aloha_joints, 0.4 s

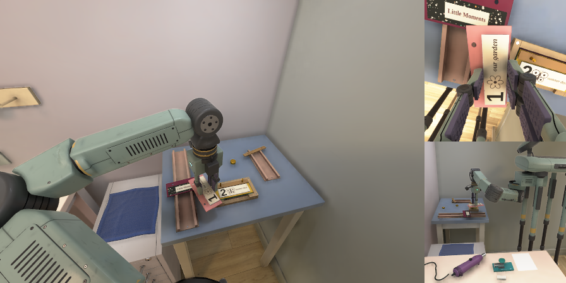R joints -56 103 67 130 65 98 -96, 548 -71 86, 0 0 -100, 30 -95 0, 33. Torso joints 554. Base. Camera 241 -19 498, 78 -18 -60, -23 -97 0
[-0.975, 1.793, 1.174, 2.273, 1.139, 1.717, -1.678, 0.27, 0.554, 0.000, 0.000, 0.000]

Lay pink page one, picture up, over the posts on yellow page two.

[-0.827, 1.790, 1.189, 2.234, 1.161, 1.718, -0.927, 0.19, 0.555, 0.000, 0.000, 0.000]
